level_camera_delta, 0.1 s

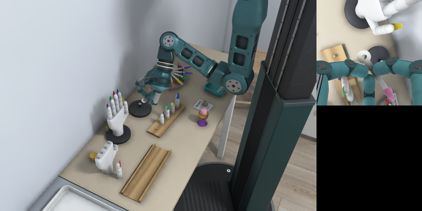R -44 850 935, -41 90 11, -18 -20 96, 8, tips 0 -11 135, 14 8 137, -9 5 135. Base. Camera 997, 0 69 72, 100 0 0

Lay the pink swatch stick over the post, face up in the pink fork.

R507491557500523502492t500501499i494497496m502499499 B500500500
